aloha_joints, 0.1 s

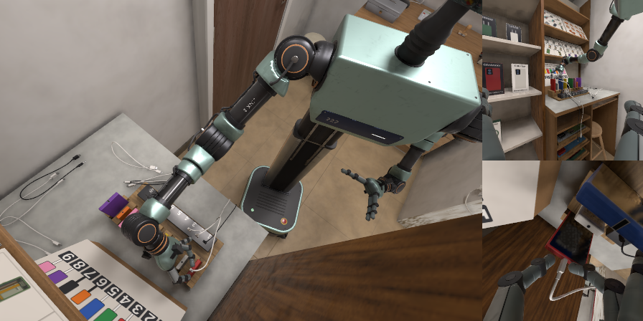R joints 33 26 58 60 -88 148, 615 -324 1044, 23 58 -78, -89 -21 -42, 62, tips 0 -20 146, 12 103 129, -12 16 140. L joints -54 22 95 147 -76 -60, 166 169 1046, 56 -80 20, -81 -58 -5, 126, tips 0 96 132, 12 -103 128, -12 -103 128. Torso joints 906. Base. Camera 589 -260 1848, -44 -3 -90, -31 94 12
[-0.942, 0.384, 1.664, 2.561, -1.324, -1.055, 1.00, 0.000, 0.096, 0.132, 0.012, -0.103, 0.128, -0.012, -0.103, 0.128, 0.582, 0.451, 1.021, 1.042, -1.538, 2.576, 0.49, 0.000, -0.020, 0.146, 0.012, 0.103, 0.129, -0.012, 0.016, 0.140, 0.906, 0.000, 0.000, 0.000]

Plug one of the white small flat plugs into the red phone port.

[-0.941, 0.383, 1.665, 2.560, -1.323, -1.053, 1.00, 0.000, 0.096, 0.132, 0.012, -0.103, 0.128, -0.012, -0.103, 0.128, 0.583, 0.449, 1.015, 1.039, -1.535, 2.573, 0.50, 0.000, -0.012, 0.145, 0.012, 0.103, 0.129, -0.012, 0.035, 0.144, 0.906, 0.000, 0.000, 0.000]
